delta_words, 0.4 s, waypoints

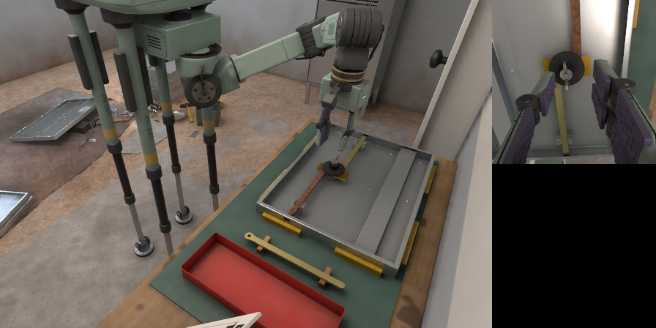R 206 404 616, -1 100 0, -80 -1 61, 38. Base. Camera 1346, 1 61 79, 100 -1 0

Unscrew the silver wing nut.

R right 17 down 2 away 3 ccw 4 B500500500
